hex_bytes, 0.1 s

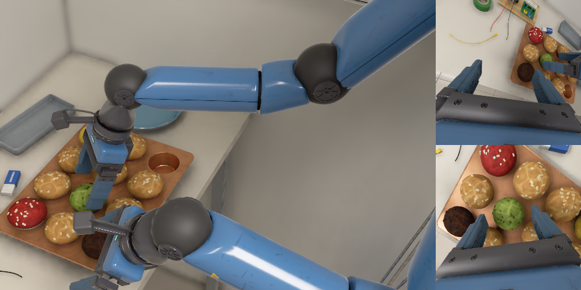R -195 843 796, -34 93 -13, -36 -1 93, 82. L -148 762 575, -59 73 35, 23 -26 94, 94. Camera 917, 3 68 74, 100 -5 0

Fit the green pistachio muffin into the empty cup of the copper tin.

81B8026F380080080000E800800800800800800000
